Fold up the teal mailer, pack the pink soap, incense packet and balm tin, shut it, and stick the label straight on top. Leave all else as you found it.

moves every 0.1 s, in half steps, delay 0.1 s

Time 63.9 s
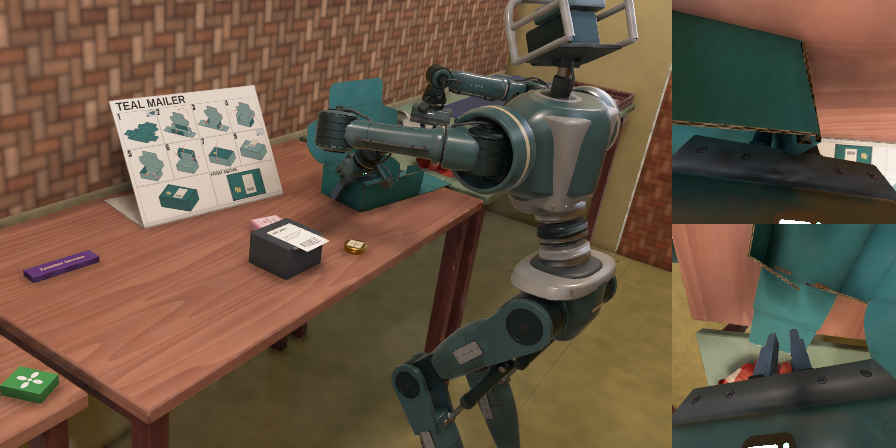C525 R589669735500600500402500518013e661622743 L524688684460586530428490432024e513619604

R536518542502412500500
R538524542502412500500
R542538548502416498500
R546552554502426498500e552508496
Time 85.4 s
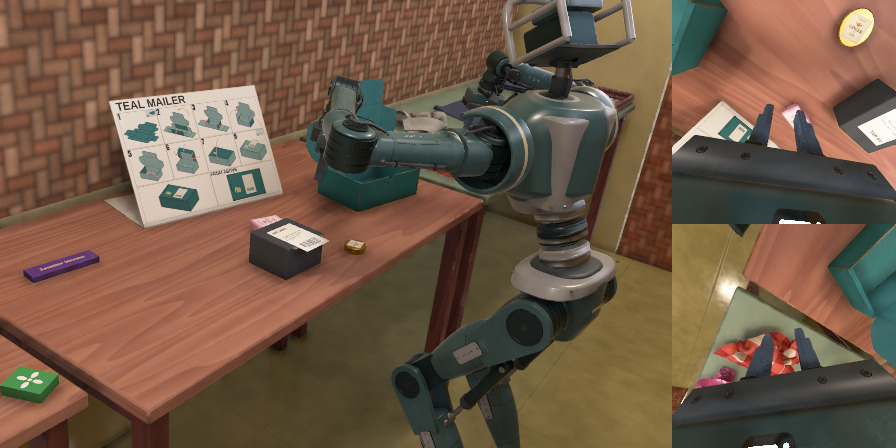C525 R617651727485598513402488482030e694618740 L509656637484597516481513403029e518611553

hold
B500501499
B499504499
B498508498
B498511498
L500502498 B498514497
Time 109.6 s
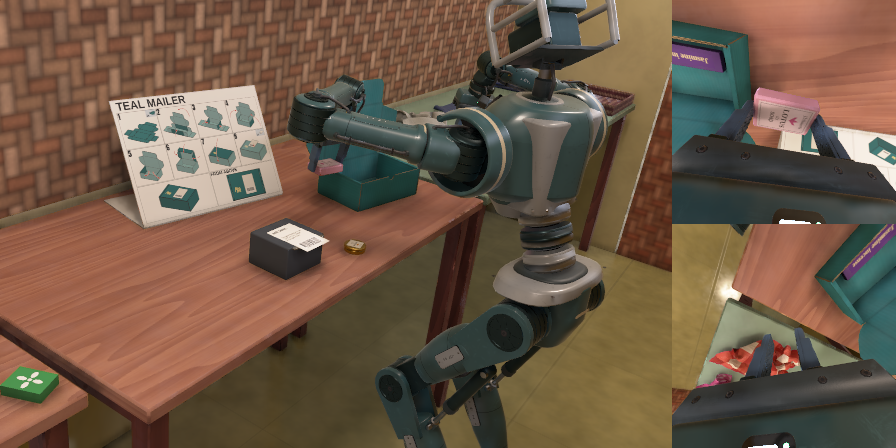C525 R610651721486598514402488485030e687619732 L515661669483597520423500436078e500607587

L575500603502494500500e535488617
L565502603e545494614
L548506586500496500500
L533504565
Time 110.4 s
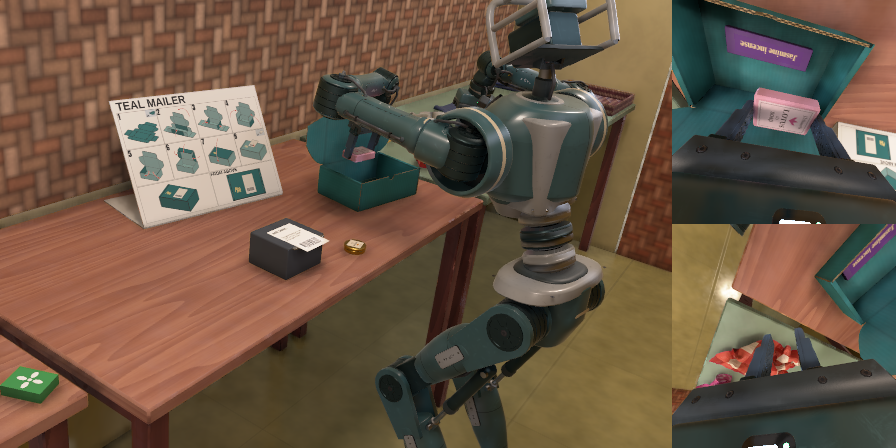C525 R610651721485598514402488485030e687619732 L536662700482597519427500431078e513606622

hold
L496528504
L490558508
L488578511500500498500
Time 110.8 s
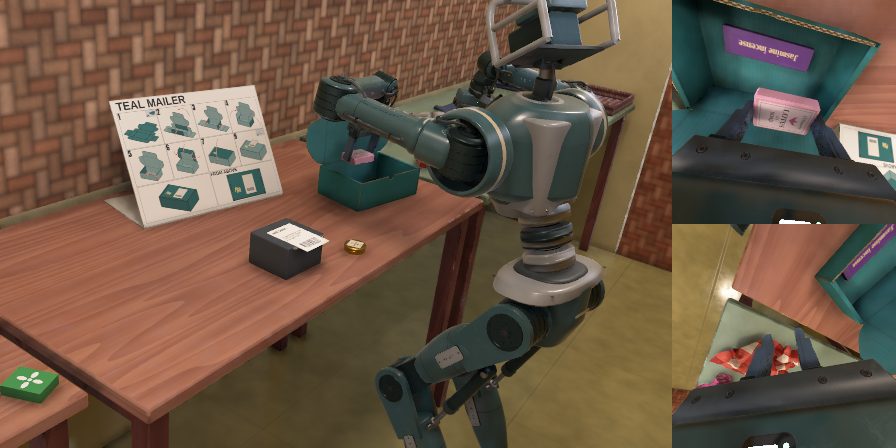C525 R610651721485598514402487485030e687618732 L535666701482597519427500431078e512607622

L488580511
L492572508
L496560506
L498544504
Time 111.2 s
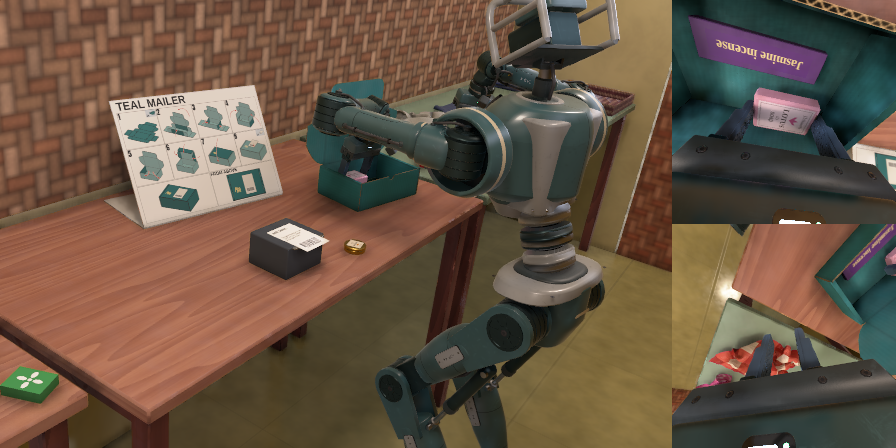C525 R610651721485598514402488485030e687619732 L533682703483597519427501431078e513616624

L498534500502500500510
L498518500
L500506500
hold
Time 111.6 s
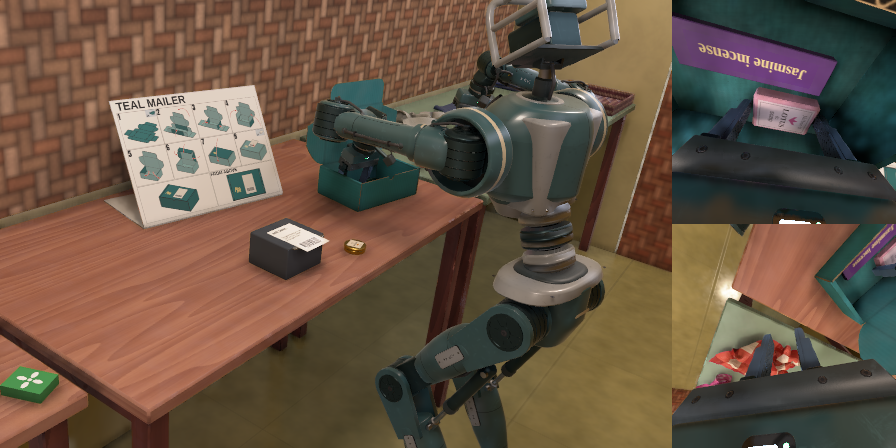C525 R610651721485598514402488485030e687619732 L532688703483597520427501431088e513620625

L500496498
L500478498
L502456498
L504440496
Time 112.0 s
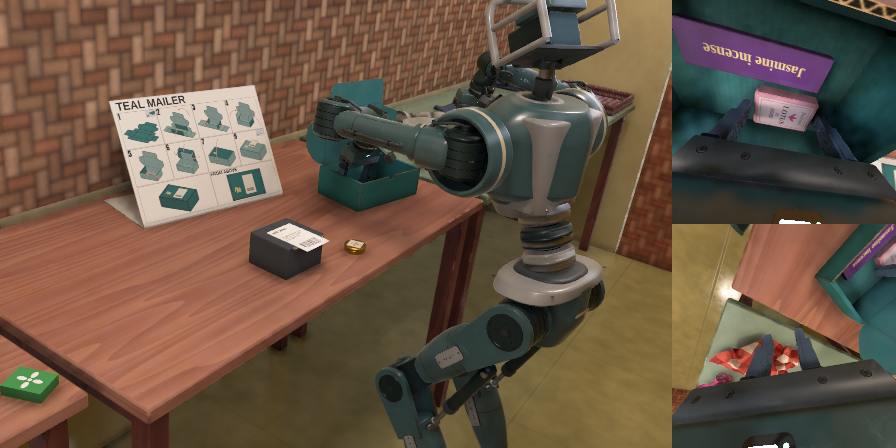C525 R610651721485598514402488485030e687619732 L533686703483597520427501431088e513619625

L508428492
L513418485
L517414477498494500497
L508438458498464500500
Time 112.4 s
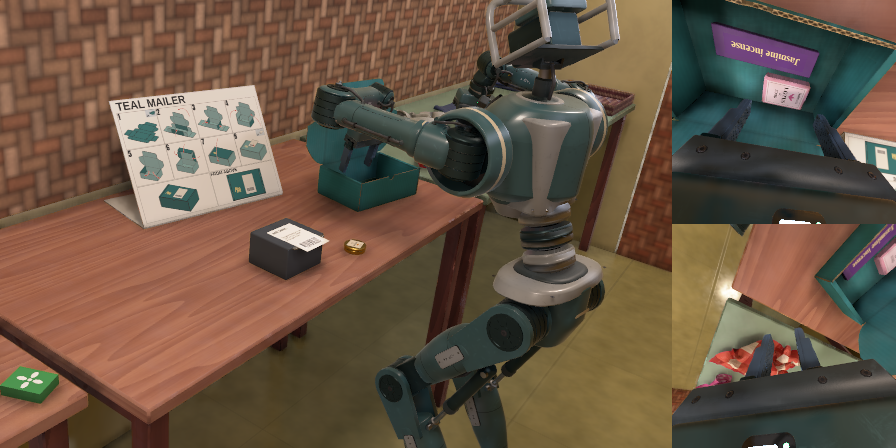C525 R610651721485598514402488485030e687619732 L535669701483597520428501431088e512611623

L497470438498430500497
L491488428500414500500
L489492426500410502497e491482478
L491492422498412500500e491482476
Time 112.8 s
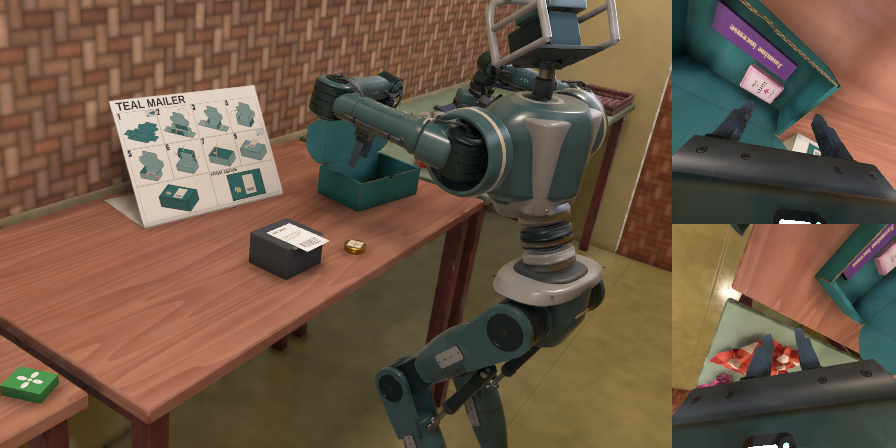C525 R610651721485598514402488485030e687619732 L535663687476597509470501405079e510605618

L490492418498412500500
L490496408498410500500
L490500402500410500500
L490504402500412500500
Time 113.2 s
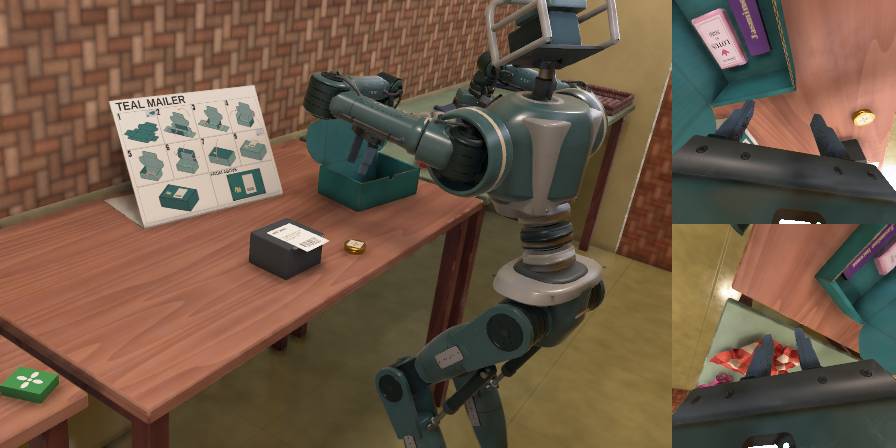C525 R610651721485598514402487485030e687618732 L532662669476597492535500406079e507603611

L490506402498410500497
L492510406498410500500e481502429
L492514412498412500500
L492516416498412500500
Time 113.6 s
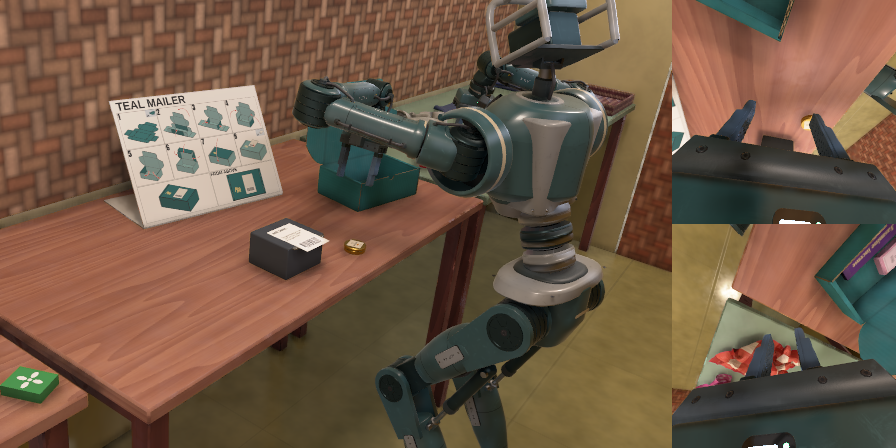C525 R610651721485598514402487485030e687618732 L530663648487597479585500447076e502604596

L494518420498410500500
L495520422498410500500
L495522424498410500500
L495524426498412500500e509516399
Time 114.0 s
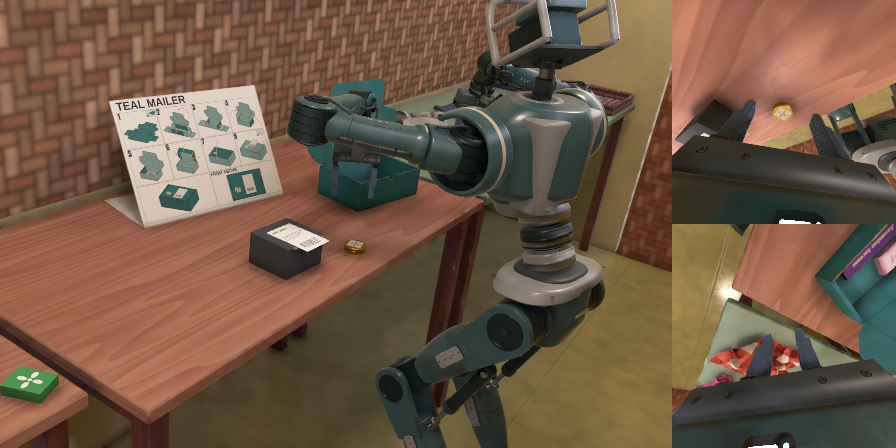C525 R610651721485598514402487485030e687618732 L529667631504597475599499511076e500607577

L495524432498416502500
L498518446498434502500
L498514460500452500500
L499508480500472500500
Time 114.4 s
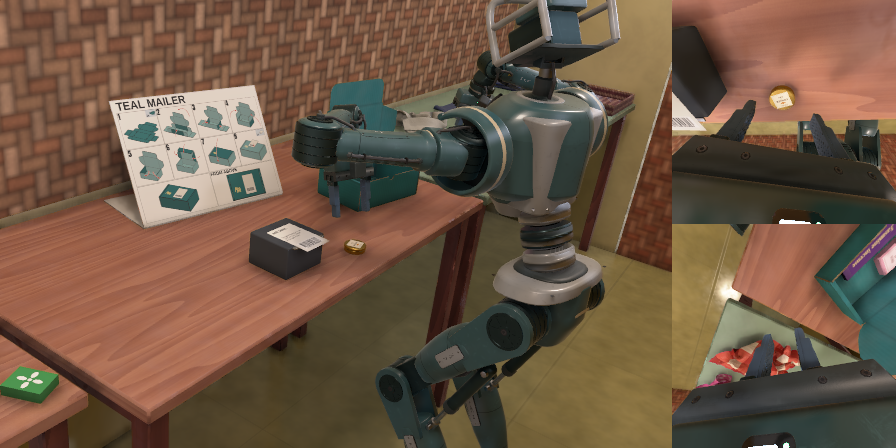C525 R610651721485598514402487485030e688618732 L528672618517597480579499562076e503611557

L500504492
hold
L498500500500500500500
hold
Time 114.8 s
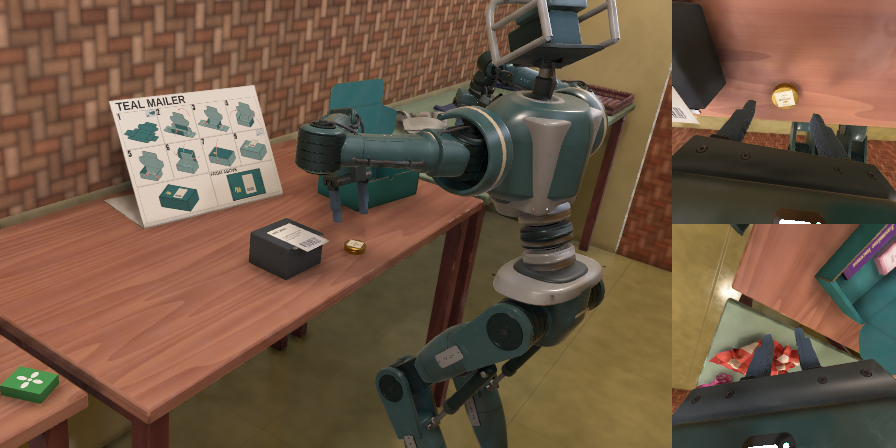C525 R610651721485598514402488485030e688618732 L528673616518597482573499568076e505613552

hold
L510528496498500500497
L518554489498500502497
L517560487
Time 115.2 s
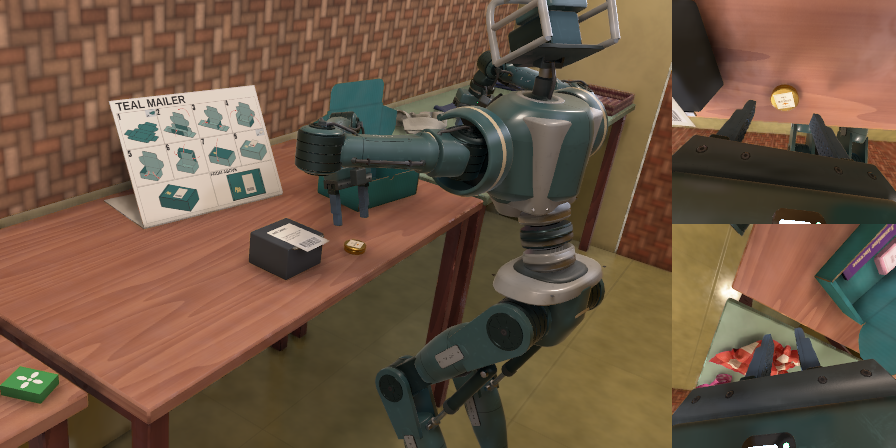C525 R610651721485598514402488485030e688618732 L529677615518596481573500569076e505613553

L514554489
L510548490500500500497
L508540492
L504524494
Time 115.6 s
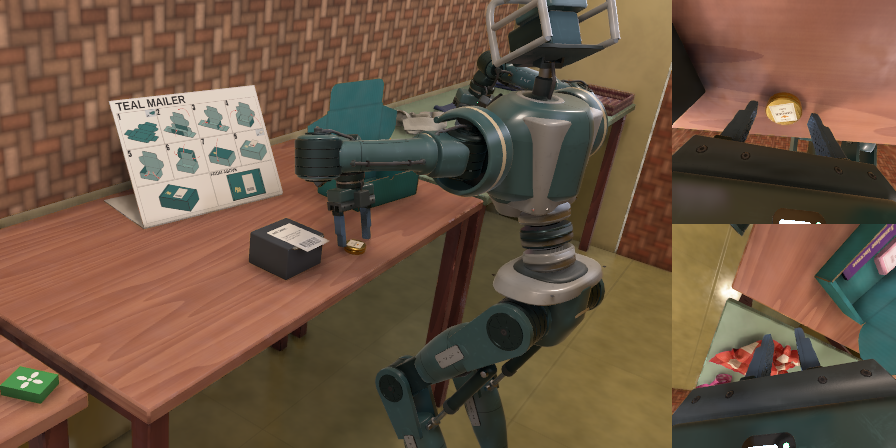C525 R610651721485598514402488485030e688618732 L532688613518597481573500568071e504617553

L502510498500500500497
L500502500500500500497
L500500500500500500497
hold
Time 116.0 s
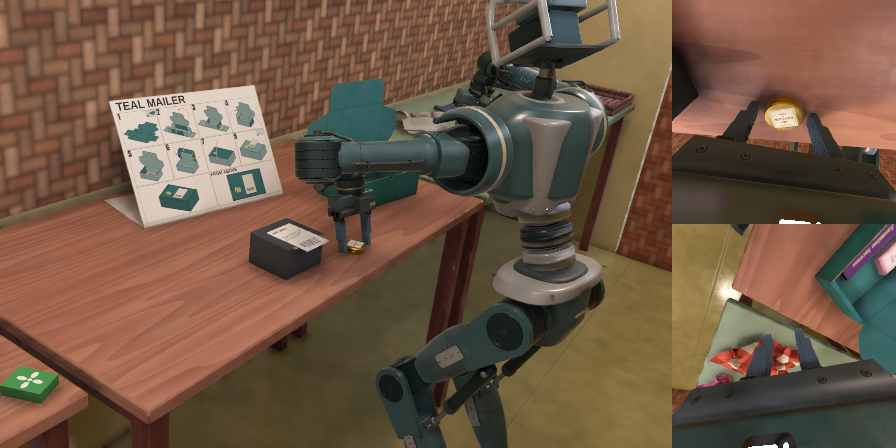C525 R610651721485598514402488485030e688618732 L532690613518597481573501568065e504618553

L500500500500500500497
hold
L500500500500500500497
hold
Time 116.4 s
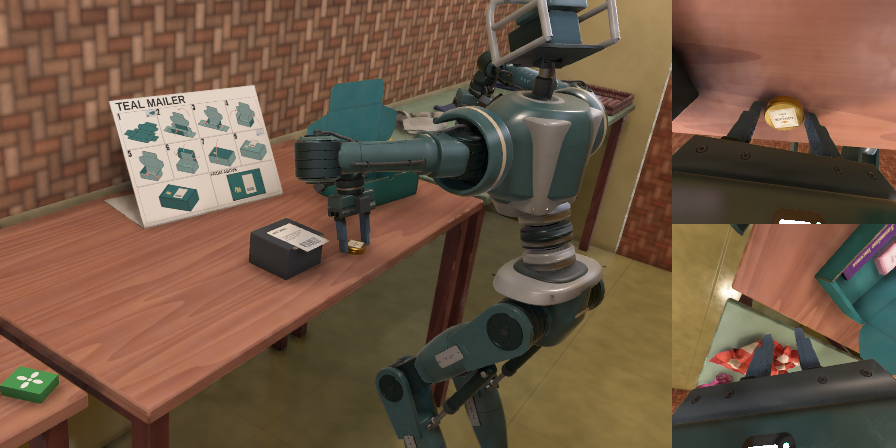C525 R610651721485598514402488485030e688618732 L532690613518597481573501568059e504618553

L500500500500500500497
hold
L500500500500500500497
hold
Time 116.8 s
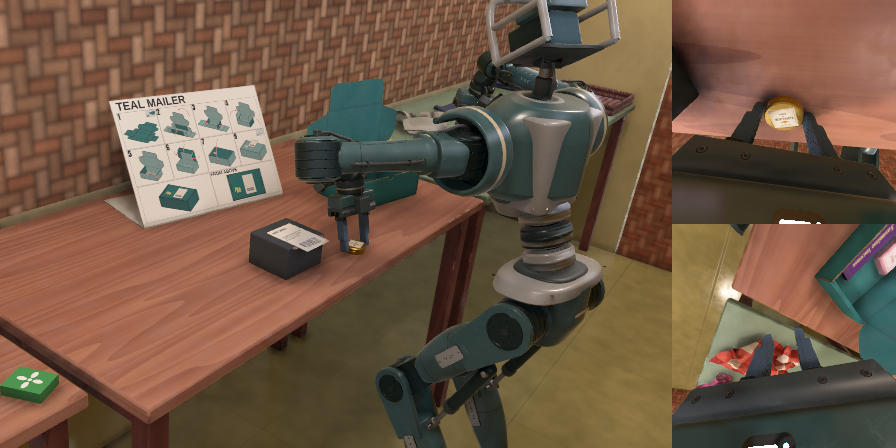C525 R610651721485598514402488485030e688618732 L532690613518597481573501569053e504618553

L500500500500500500497
hold
L500500500500500500497
hold
L500496500500500500497
L500474500500500500497
L500450504500500500497
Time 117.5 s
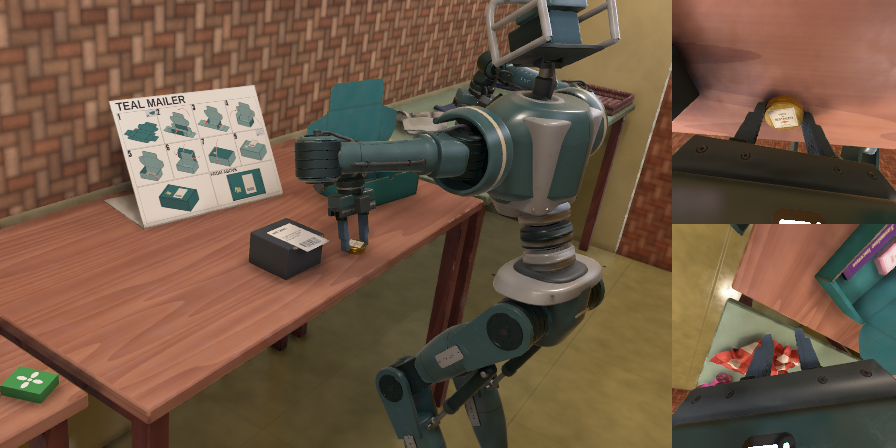C525 R610651721485598514402488485030e688618732 L532690612518597481573500568051e504618553

Re500500502 L503430514500500500497e498474506
L505416530500500500497e493466528
L513416559500502500497
L518424585500508500497
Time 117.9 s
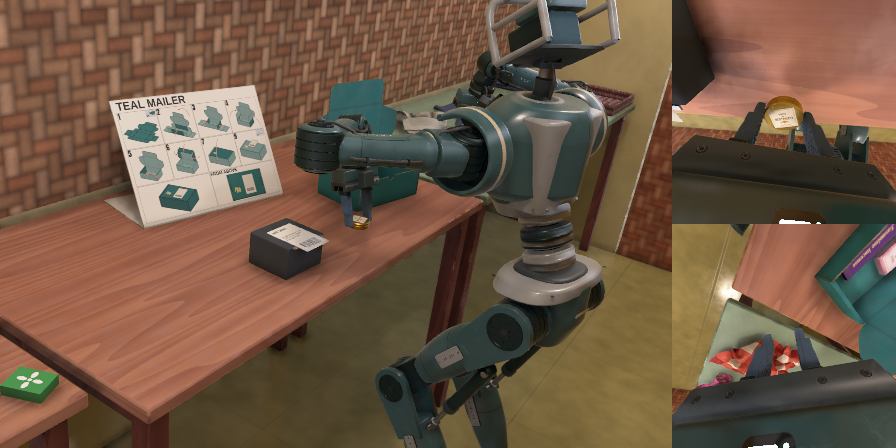C525 R610651721486598514402488485030e687618732 L533674617517597481573500568051e504613554

L520446593500536500497
L520470585500566498497
L517484569500584498500e501478612
L513490555500588498500e508482594
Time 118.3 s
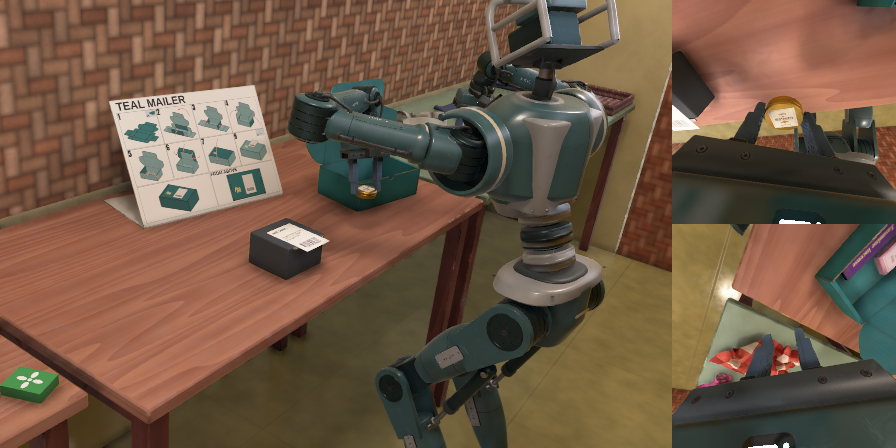C525 R610651721486598514402488485030e687618732 L538663636510597476592500540051e500606578

L508494546500586500500
L508496546500588498500
L510496552500590498500
L513496557502588498500
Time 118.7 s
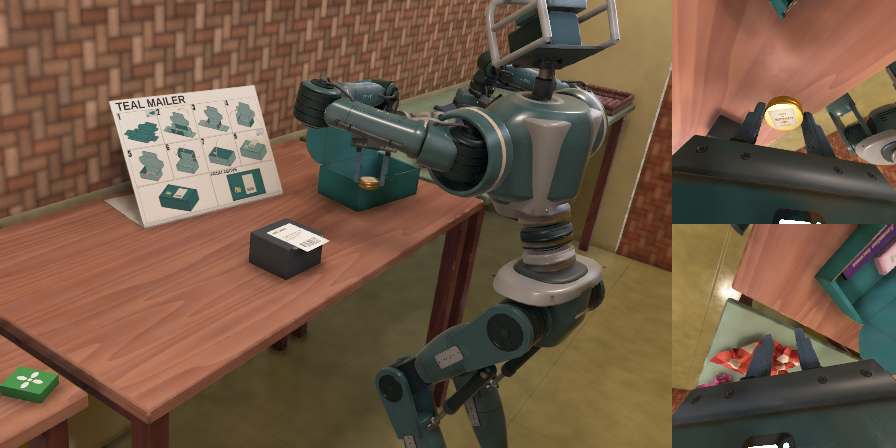C525 R610651721485598514402488485030e687619732 L540662646494596474597500475051e502604596

L515498571502590498500e523494567
L518500585500590498500e529492573
L520502599500590500500
L523502607502588500500
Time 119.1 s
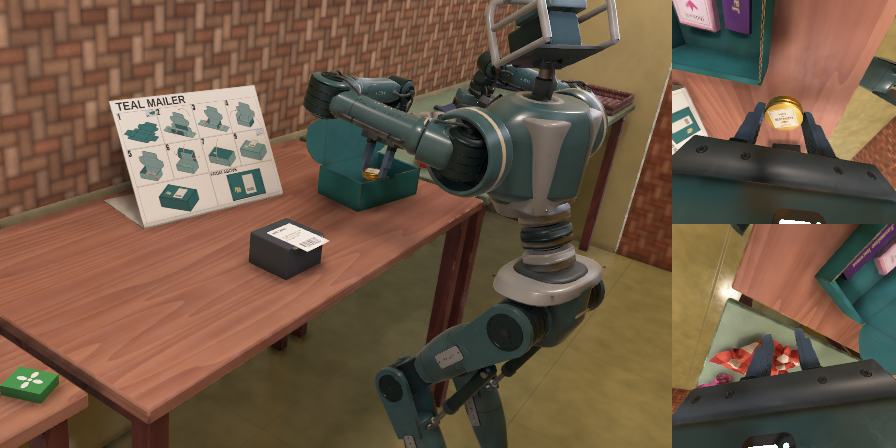C525 R610651721486598514402488485030e687619732 L543661663479596483561499421051e507603611

L521502607502588498500
L521502609500590498500
L521504609500590498500
L521504611502590498500
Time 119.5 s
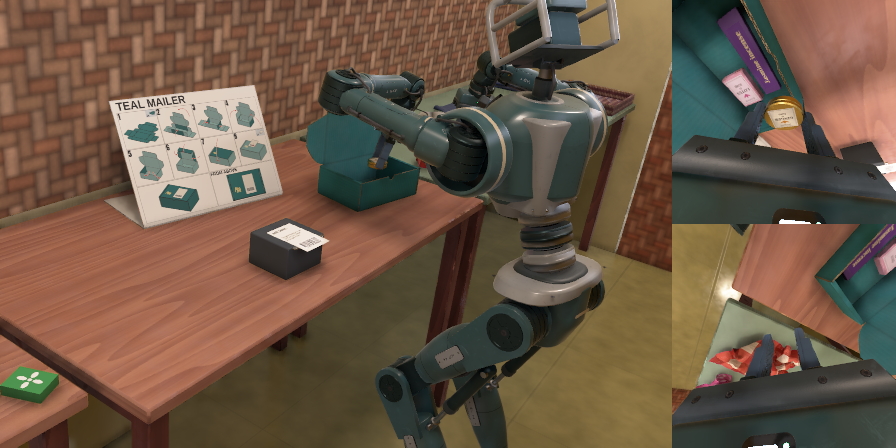C525 R610651721486598514402488485030e687619732 L548662686474596499500499400051e515604625

L519506607502588498500
L517506601502584498500
L514506585502570498500
L511504564502550500500
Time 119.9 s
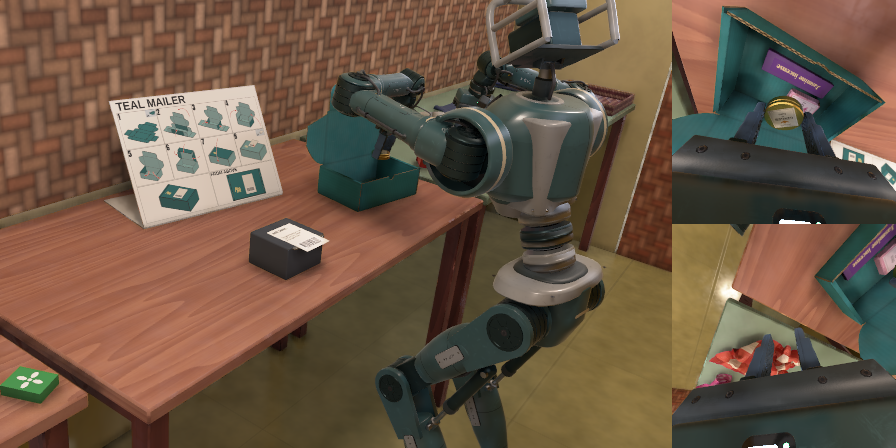C525 R610651721486598514402488485030e687619732 L552663708479597514441499419051e523607635

L506502534502528500500
L501500514
L498500502500502500500
L500500500
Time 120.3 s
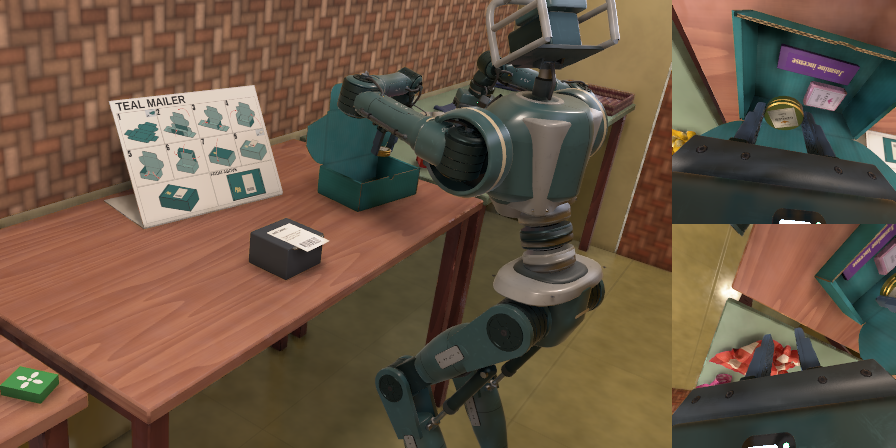C525 R610651721485598514402488485030e687619732 L553663715482597519427500431051e526608639

L500500500500500500497
L500500500500500500497
L500500500500500500497
L500500500500500500497
L500500500500500500497
L500500500500500500497
L500500498500500500497
L500500500500500500497
L498504500500500500497
L492528506500500500497
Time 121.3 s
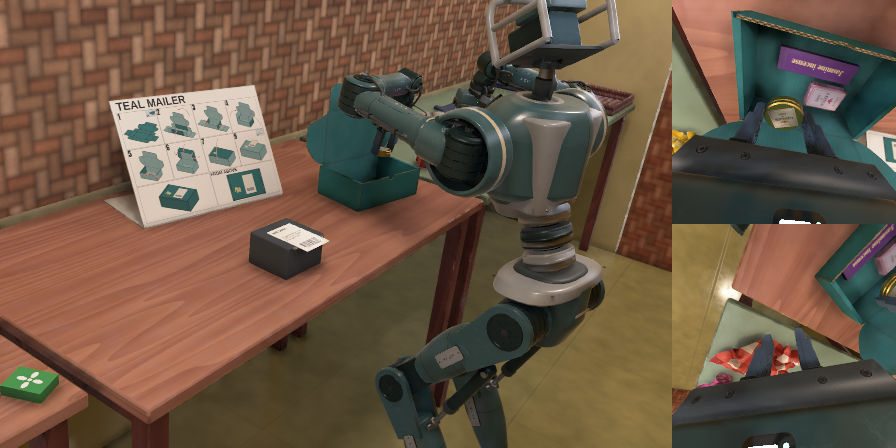C525 R610651721485598514402488485030e687619732 L553663715482597518427499431051e526608639

L487554513502498498497
L485574515502498498497
L487580513500500500497
L492574508
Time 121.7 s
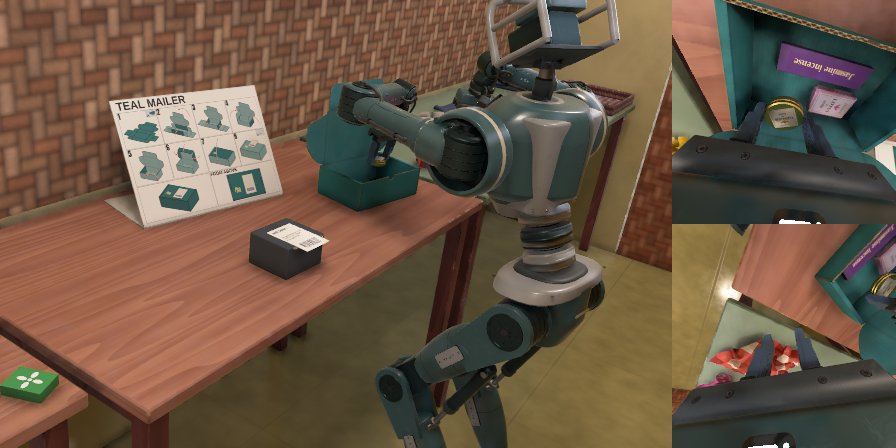C525 R610651721485598514402488485030e687619732 L550673717482597519428501431051e526614639

L496558506
L498544502500500500497
L498534502502500500510
L500520500
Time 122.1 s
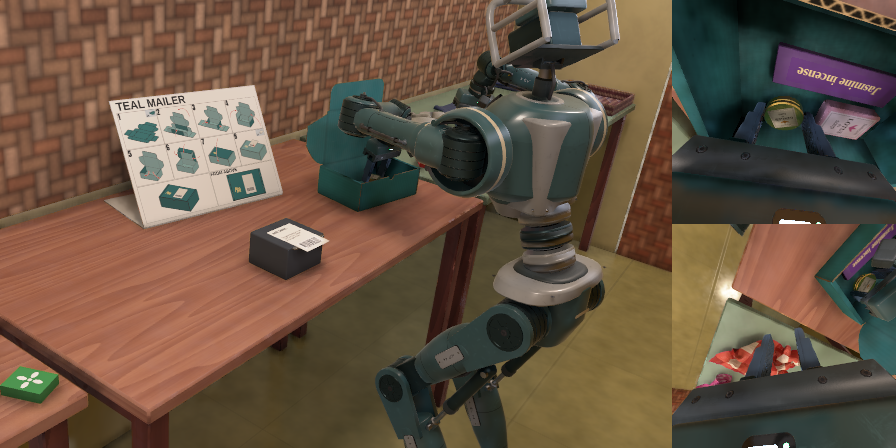C525 R610651721485598514402488485030e687619732 L549687718482597519428500431051e528621641

hold
hold
L498496500
L500478500
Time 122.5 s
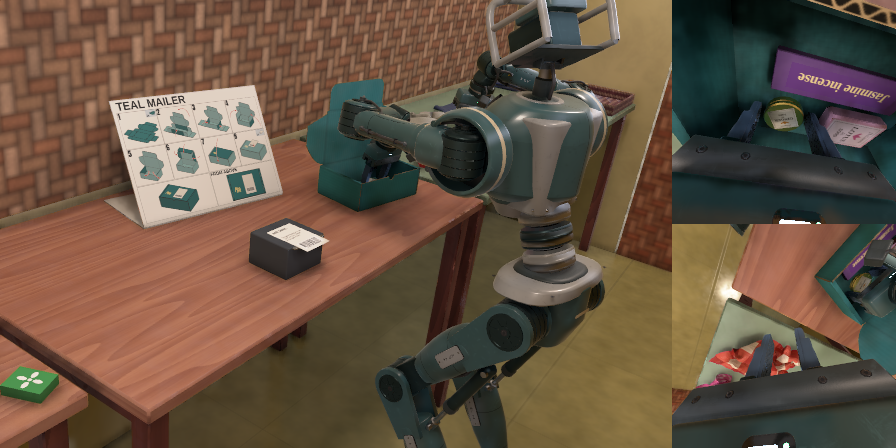C525 R610651721485598514402488485030e687619732 L549689718482597519428500431061e528622641

L502456498
L504440496
L508430492
L513418487
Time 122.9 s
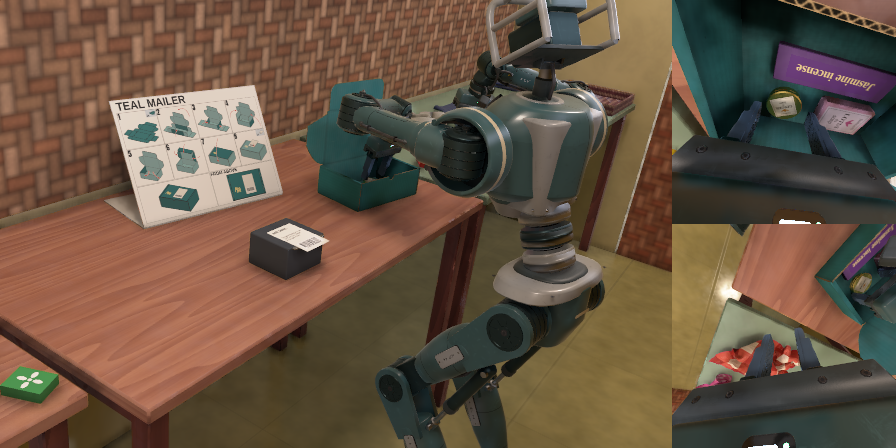C525 R610651721485598514402488485030e687619732 L549681718482596519428501431061e527618640

L513414473500498500497
L489436438504492502500
L460466406510484504497
L441476391514474501500
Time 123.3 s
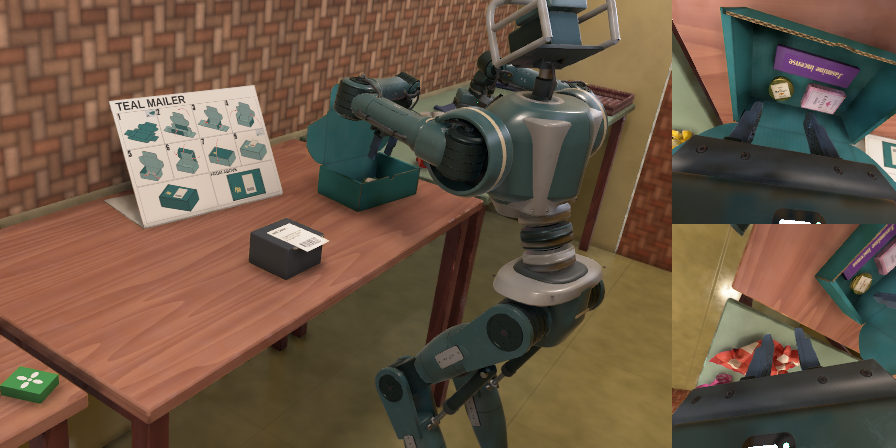C525 R610651721485598514402487485030e687619732 L551665711481596520429501429058e522609635

R496498500500502500505 L435472389514466499497
R480488509496516506500 L431462395514458495500
R457476518491532514500 L427454401514450491497
R431464527487548519500 L422442413515438485500e465478387
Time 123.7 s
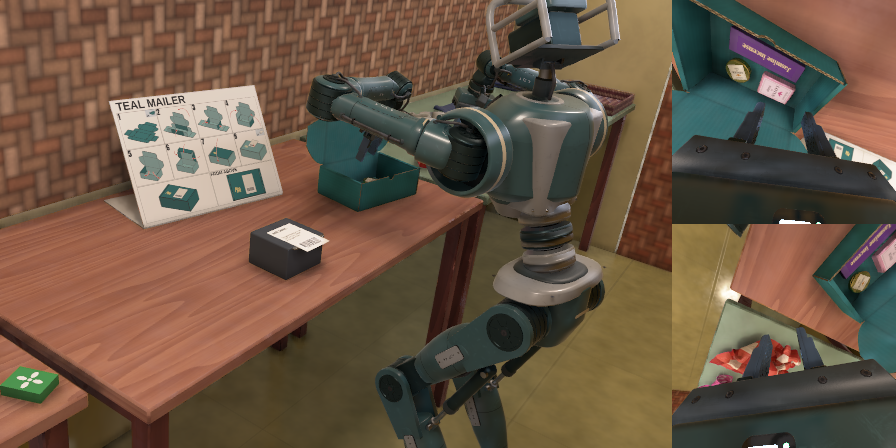C525 R608650722484598513402486490035e686618732 L538658688476594526447510415052e507605612

R416456536485558519500 L423434431515430479497
R404456544483560517500 L426426453515426469500
R400460549483558513500 L429426477510424463497
R402470552480552505500 L436440507504426460500
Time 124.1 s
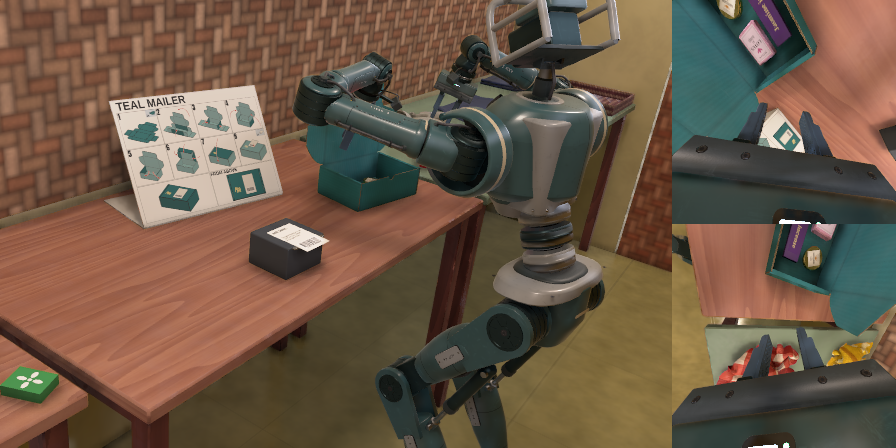C525 R591642729477597511408474530035e672617736 L522644673478594526496525403046e502601591

R404476554478546497500 L445458530498430458497
R418486550476534491500 L452478552490442460500
R430490543473524485500 L457488564484454465497
R444494537473518483500e411462478 L463492566483464471500
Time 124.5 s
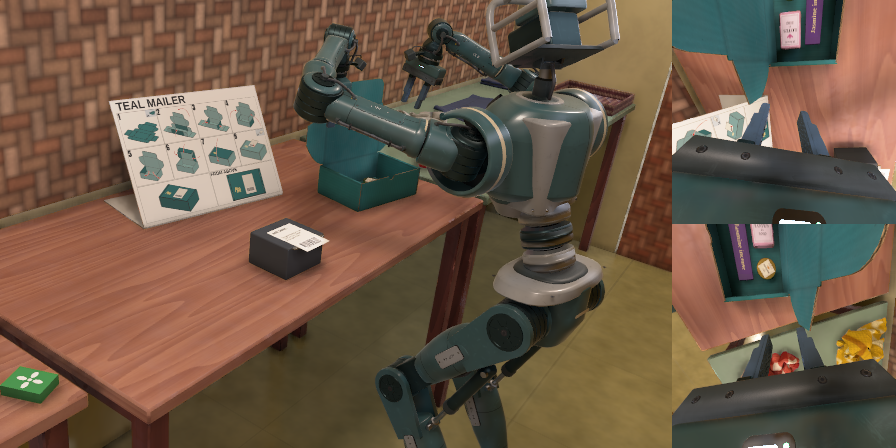C525 R571637740481598503424483563035e650613736 L509634678497598518550517415040e503600596

R455496530475512487500e427460475 L471496561485474477500
R471498523484508491500 L480500547489484482500
R487502513492502494500 L489502527496492492500
R496500502498500498500
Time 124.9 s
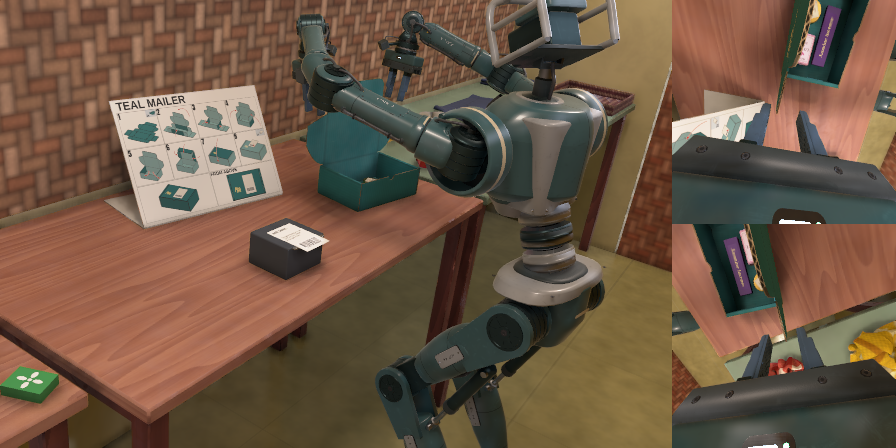C525 R562636747491599487431503572035e633606731 L503633690514599508568496427037e510599615

L498500500500500502497
L500500500
R500500502 L500500502500500500500
hold
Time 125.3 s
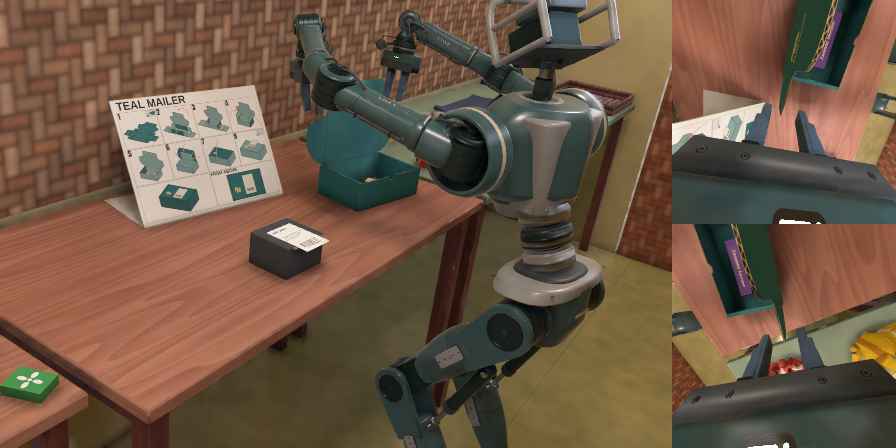C525 R561636747492599486431505572035e632606730 L503633691515599508569495428034e511599617

hold
hold
R504518498502500502500 L506518502502500502500
R508538496502500504500 L512538503502500504500
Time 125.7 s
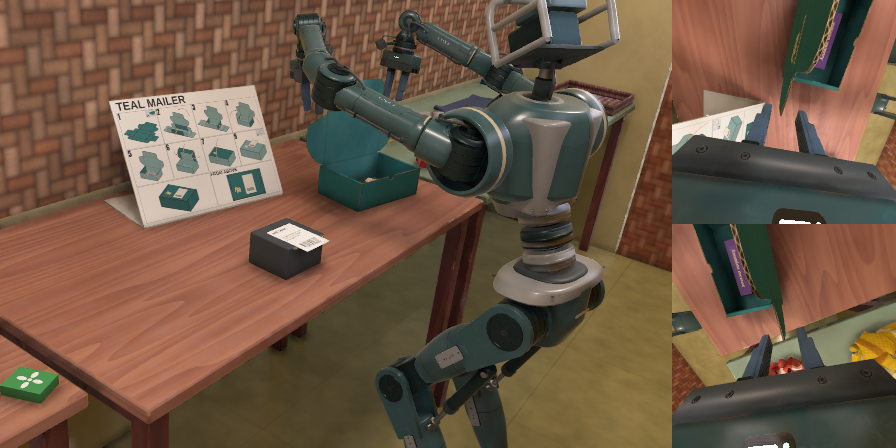C525 R561636747491599486431504572035e632606730 L503633692515599508569496428034e511599617

R508548498 L512548505502500504500
R502546498500502502489 L508548506502500502491
R496544494 L506544504
R496538492500502500466 L506538502500498500469
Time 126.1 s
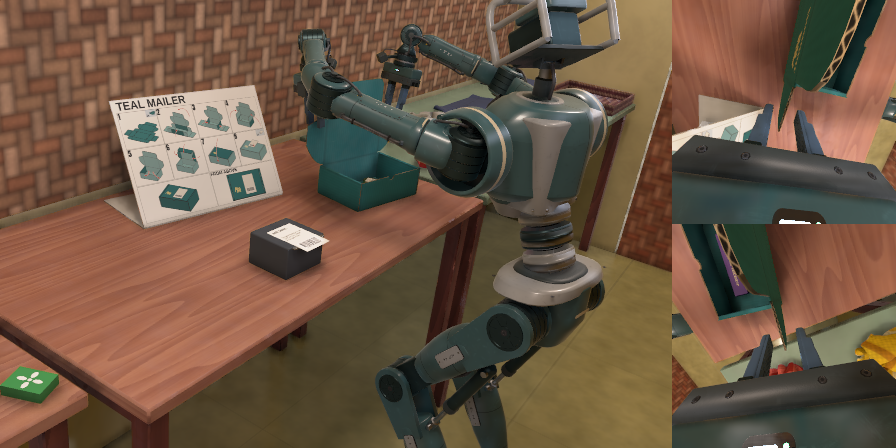C525 R562646746490599487431502573029e636611732 L505643693513599509569498428026e509603615

R500522492500512498500 L506524498500488500500
R504506492500526498500 L506508494500474500500
R507500488500540500500 L512500489498460500500
R509500486500550500500 L516498489498450502500
